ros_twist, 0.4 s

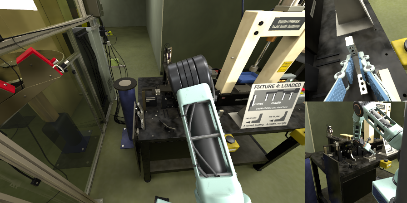R 608 -108 48, 25 -72 -65, -94 -33 0, 14. Base. Camera 2 156 610, 74 19 -65, 25 -97 0

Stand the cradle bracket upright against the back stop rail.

twist: {linear: {x: -0.001, y: 0.010, z: 0.043}, angular: {x: 0.16, y: -0.09, z: -0.14}}
gripper: {position: 0.000}
cmd_vel: {linear: {x: 0.000, y: 0.000}, angular: {z: 0.000}}
